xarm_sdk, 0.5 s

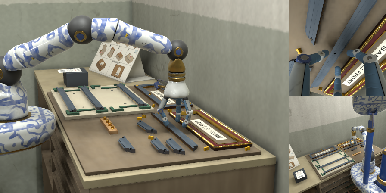R 618 -249 50, 0 0 -100, 100 0 0, 54, tips 0 -35 147, 30 18 147, -31 18 147. Base. Camera 27 -1766 554, 29 92 -25, 95 -30 0
arm.set_servo_cartesian([618.2, -248.7, 50.2, 179.9, -0.2, 90.0])
arm.set_gripper_position(325)
arm.move_thumb(0.0, -35.0, 146.8)
arm.move_index(30.2, 17.8, 146.8)
arm.move_middle(-30.6, 17.8, 146.7)
base.move(0.0, 0.0, 0.0)

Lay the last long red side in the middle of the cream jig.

arm.set_servo_cartesian([618.3, -248.1, 40.8, 179.9, -0.1, 90.0])
arm.set_gripper_position(345)
arm.move_thumb(0.0, -37.0, 146.8)
arm.move_index(32.2, 18.8, 146.8)
arm.move_middle(-31.6, 18.8, 146.7)
base.move(0.1, 0.1, 0.0)
